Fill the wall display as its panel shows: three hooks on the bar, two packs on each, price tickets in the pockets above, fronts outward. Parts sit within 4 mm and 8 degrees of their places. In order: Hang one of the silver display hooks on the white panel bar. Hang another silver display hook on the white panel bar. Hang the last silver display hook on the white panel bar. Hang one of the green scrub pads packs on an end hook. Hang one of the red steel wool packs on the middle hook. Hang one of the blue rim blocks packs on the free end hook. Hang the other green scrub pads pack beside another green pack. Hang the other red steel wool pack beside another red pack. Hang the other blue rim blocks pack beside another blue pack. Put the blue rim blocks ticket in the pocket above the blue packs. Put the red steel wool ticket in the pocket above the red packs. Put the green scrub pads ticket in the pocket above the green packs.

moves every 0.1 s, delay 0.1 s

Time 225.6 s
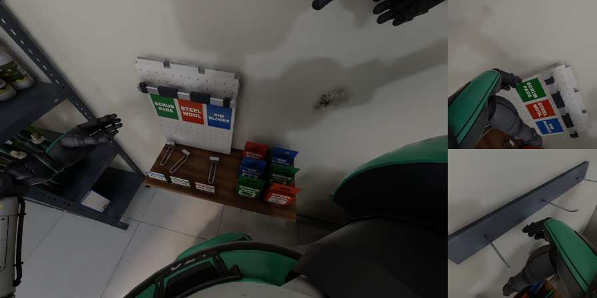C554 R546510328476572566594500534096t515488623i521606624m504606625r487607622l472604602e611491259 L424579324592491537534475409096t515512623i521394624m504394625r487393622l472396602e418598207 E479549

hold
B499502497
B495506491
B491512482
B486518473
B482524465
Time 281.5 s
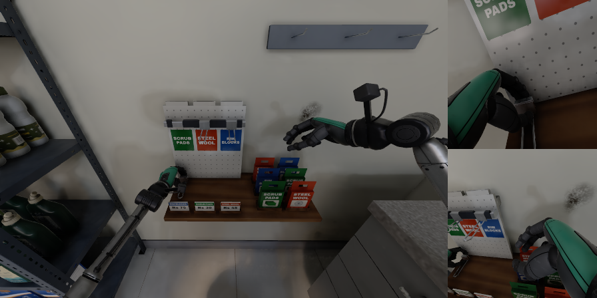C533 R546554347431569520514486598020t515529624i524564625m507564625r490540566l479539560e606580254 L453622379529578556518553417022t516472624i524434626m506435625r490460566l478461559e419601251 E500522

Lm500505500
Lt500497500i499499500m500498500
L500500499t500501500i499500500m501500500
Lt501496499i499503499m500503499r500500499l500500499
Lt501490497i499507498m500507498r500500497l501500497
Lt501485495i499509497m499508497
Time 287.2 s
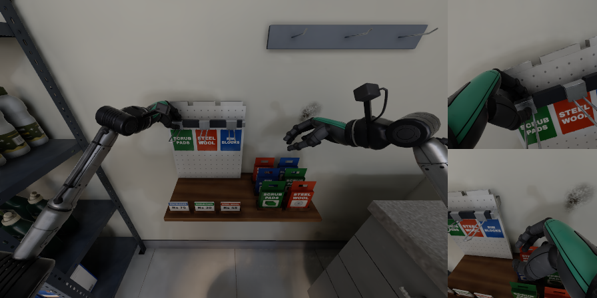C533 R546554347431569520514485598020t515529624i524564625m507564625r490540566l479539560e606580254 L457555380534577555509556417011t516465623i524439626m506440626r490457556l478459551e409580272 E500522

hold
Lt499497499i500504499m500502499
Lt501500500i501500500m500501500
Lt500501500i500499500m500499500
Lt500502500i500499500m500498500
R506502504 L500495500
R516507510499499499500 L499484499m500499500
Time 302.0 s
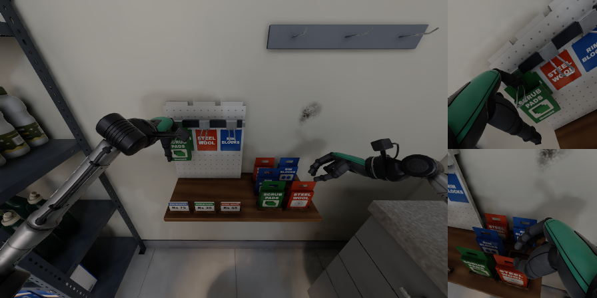C533 R575586348437577510506492600013t515533624i524561625m507561626r490540566l478539559e615576238 L457563359501588547499547412096t515509624i524398626m507398625r490460566l479461560e402578268 E500522

R502520500501501500500 L499498505500502500500
R501523500m500503500 L499498506500502500500
R501519500 L499498506500502500500
R500511500
hold
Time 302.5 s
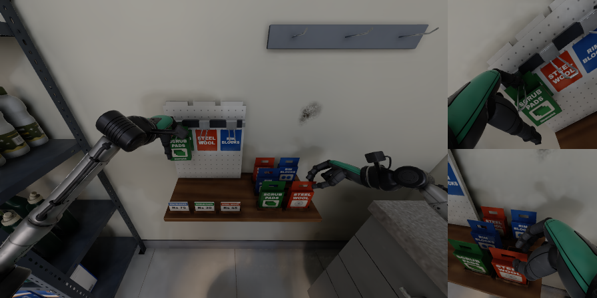C533 R575594349437577511507491599020t515530624i523564625m507565625r490540566l478539559e614579236 L457562361502589546496546412096t515509624i524398626m507398625r490460566l479461560e402578268 E500522

hold
L500500500
hold
hold
hold
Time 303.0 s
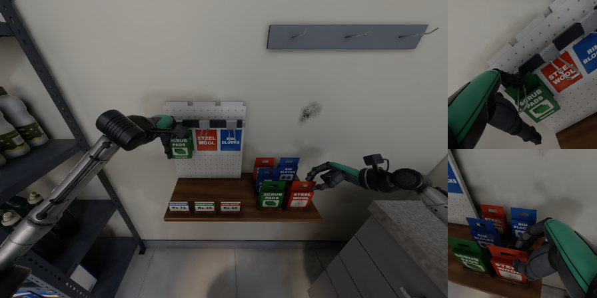C533 R575595348437577511507491599020t515530624i523565625m507565625r490540566l478539559e613579236 L457562362502588547496547412096t515509624i524398626m507398625r490460566l479461560e402577268 E500522

Rt500503500i500498500m500496500
Rt500505500i500496500m500495500
Rm500495500
Rt500504500i500496500m500495500
Rt500504500i500496500m500495500
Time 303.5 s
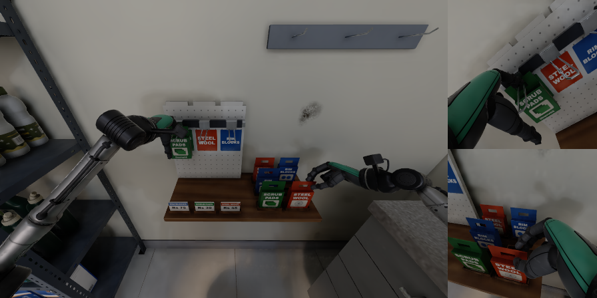C533 R575595348437577511507491599012t515534624i523561625m507560625r490540566l478539559e613579236 L457562362502588547496547412096t515509624i524398626m507398625r490460566l479461560e402577268 E500522

Rt500504500i500496500m500495500
Rt500504500i500496500m500494500
Rt500504500i500496500
Rt500501500i500496500m500499499
Rt500499500i500496500
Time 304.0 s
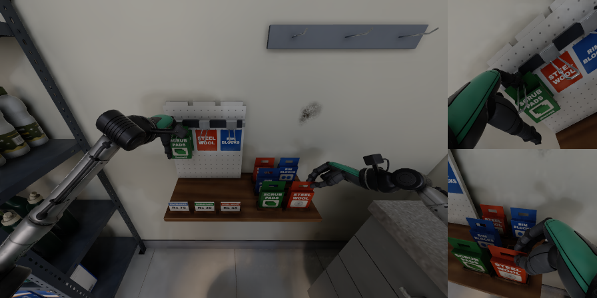C533 R575595348437577511507491599001t515538625i523555625m507553626r490540566l478539559e613579236 L457562362502588547496547412096t515509624i524398626m507398625r490460566l479461560e402577268 E500522

Rt501506498i500499499m499495498
Rt502516495i499495498m499491497r500500498l501501499
Rt503524490i498492496m499488495r500500497l501501497
Rt503525489i498490495m499487493
R500497500r500500497l501500498 L500499497
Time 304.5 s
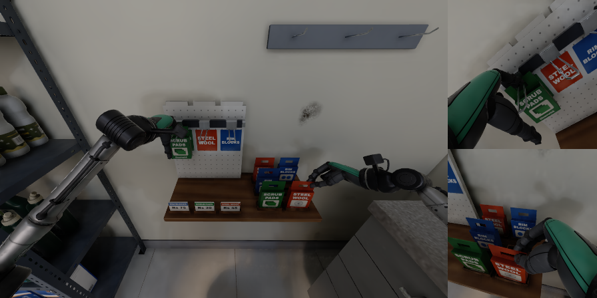C533 R575595348437577511507491599000t515540624i523553625m507552626r490541564l479540558e613579236 L457562362502588547496547412096t515509624i524398626m507398625r490460566l479461560e402577268 E500522

R500485500t502523490m496487493r500500497l500500498 L499496486
R500470500i497491496l500500498 L495491476
R499457499r500500497l500500498 L487482473e483492489
R499449499 L477475477
R500446500500499500500r500501497l500501498 L465480486500499500500
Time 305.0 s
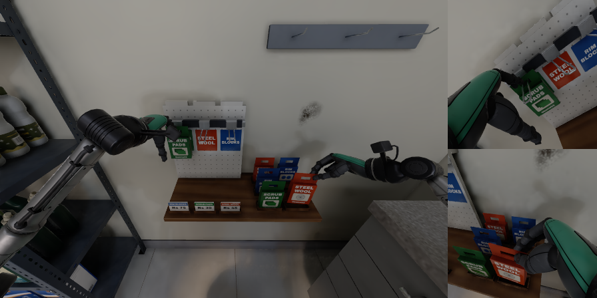C533 R575584349437577511507491599000t516540624i523553624m508551625r490540560l479540554e615575238 L454559354502588547496547412096t515509624i524398626m507398625r490460566l479461560e398577265 E500522

R499447500 L458490494499498500500
R494447500 L462496499499497500500
R486451499r499501499l500501499 L472497501
R471466498 L485499501500499500500
R456483498
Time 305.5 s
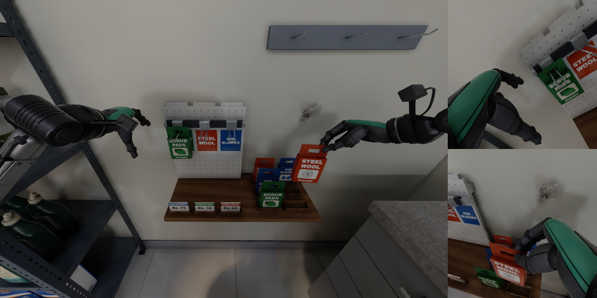C533 R572556348437577510506491599000t516540624i523553624m508551625r490541557l478541552e618566247 L436553350501589546499546411096t515509624i524398626m507398625r490460566l479461560e388572256 E500522

R448495498r500501499
R446500497
R446502496
R446502496500500500500t501523490i498491497m497487493l500500499
R446502497
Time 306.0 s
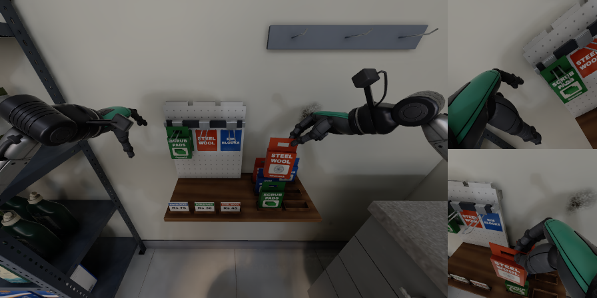C533 R545552347437577510506491599000t516540624i523553624m508551625r490543556l478542551e612567258 L435553350501589546499546411096t515509624i524398626m507398625r490460566l479461560e388572255 E500522

R445502497
R446502497
R446502497
R446503497
R447502498
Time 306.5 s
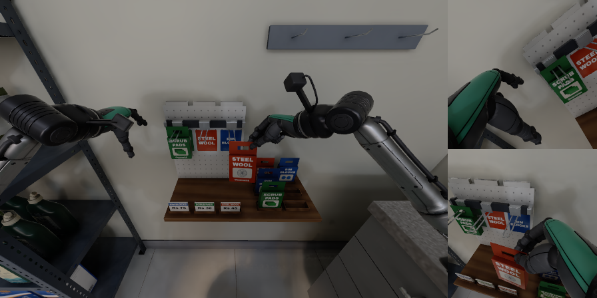C533 R516554345438578510506492599000t515540624i523554625m506551625r490543556l478542551e598571272 L435553350500589546499546411096t515509624i524398626m507398625r490460566l479461560e388572256 E500522

R449502501
R454503505500501500500
R464503511
R475502514
R488501509
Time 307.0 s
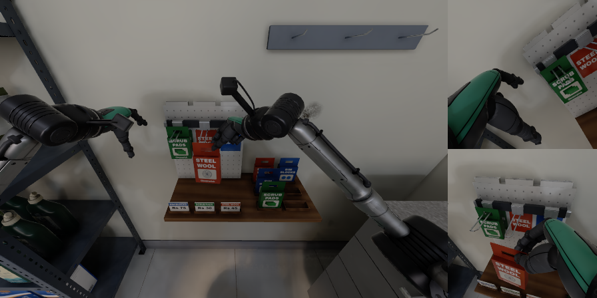C533 R490556347438578510506492599000t515540624i523554625m506551625r490543556l478542551e580571283 L435553350500589546499546411096t515509624i524398626m507398625r490460566l479461560e388572256 E500522

hold
hold
hold
hold
R500500501
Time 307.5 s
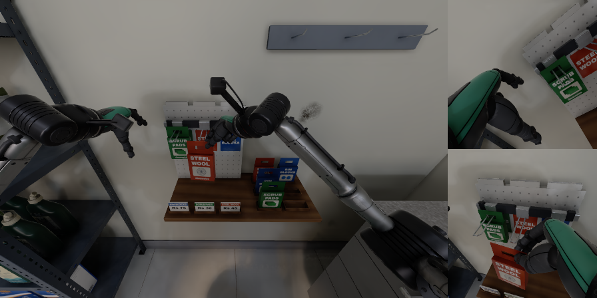C533 R487556349438578510506492599000t515540624i523554625m506551625r490543556l478542551e577571285 L435553350501589546499546411096t515509624i524398626m507398625r490460566l479461560e388572256 E500522

R501500503502497501500t500523490i499490496m499487492
R501499505504495502500e507500498
R501499507504494502500
R500499507504493502500 L500499500
R500499508504494501500
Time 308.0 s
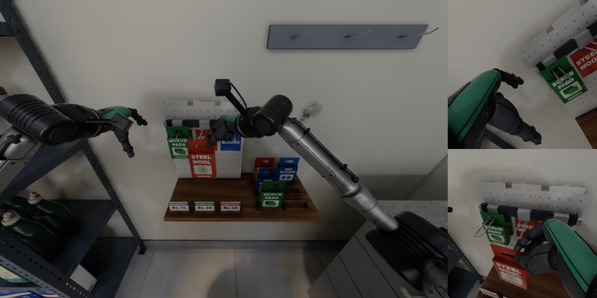C533 R487556351436576510500488599000t514540624i524553625m503550625r490543556l478542551e579570284 L435553350501589546499546411096t515509624i524398626m507398625r490460566l479461560e388572256 E500522

R501500510504495501500
R501500512
R501500515
R500500519
R500502521
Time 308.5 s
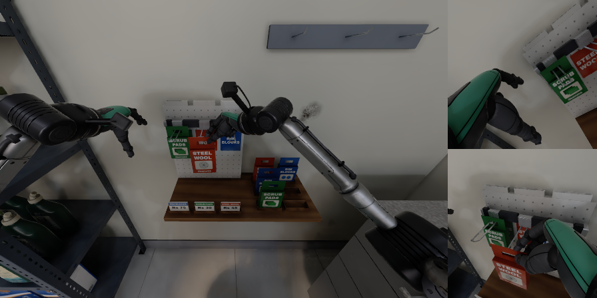C533 R487556357434575509493483598000t514540624i524553625m503550625r490543556l478542551e579570284 L435553350501589546499546411096t515509624i524398626m507398625r490460566l479461560e388572256 E500522

R500503520
R501503517
R500502509
R500500503
Rt500523490i497490495m502486492
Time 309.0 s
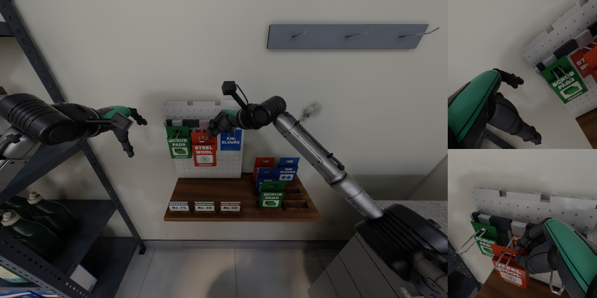C533 R487557366434575508493483598000t514540624i524553625m503550625r490543556l478542551e575568286 L435553350501589546499546411096t515509624i524398626m507398625r490460566l479461560e388572256 E500522

hold
Rt500517494i498492497m501489494
R500500499t500506498i500497499m499496498
Rt500499500i501500500m499500500
Ri501501500m500502500
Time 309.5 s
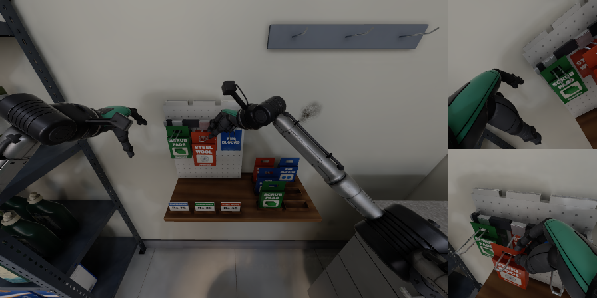C533 R487557366434575509493483598000t514539624i523553625m502550625r490543556l478542551e575568286 L435553350501589546499546411096t515509624i524398626m507398625r490460566l479461560e388572256 E500522

Rt500499500i500502500m499502500
Rt500499500i500503500m499502500
Rt500495500i500506500m500506500r500499502l500499501
Rm501507500r500497503l501497503
Rt501497500m502506500r500498506l500499504
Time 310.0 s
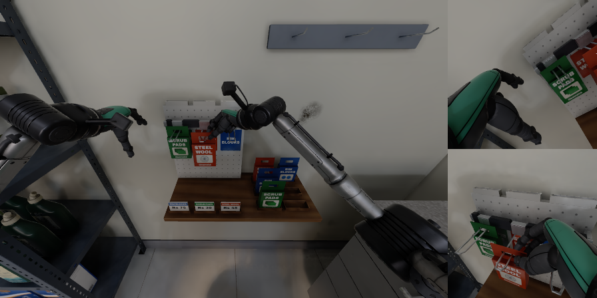C533 R487557366434575509493483598005t514536625i524557625m502554625r490542556l478541551e575569286 L435553350501589546499546411096t515509624i524398626m507398625r490460566l479461560e388572256 E500522

Rm503503500r500499504l501499503
R501497500r500500503l501500505
R505487499m502501500r500500502
R512476497r500500502l500500503
R525474493r500500502l500500502
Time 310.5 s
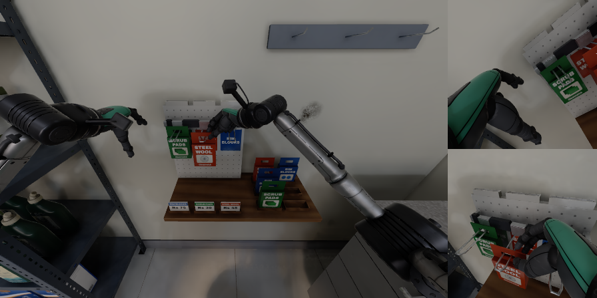C533 R488555366434575509493483598012t515533625i524561625m505560625r490540562l479539557e575568287 L435553350501589546499546411096t515509624i524398626m507398625r490460566l479461560e388572256 E500522

R537478489500501501500r500500502 L503500499
R548487491498502504500r500500502e532499485 L516501498
R553495495496504506500 L531501496
R555501498495505507500r500500501 L543502496
R555506501494505507500 L550504495
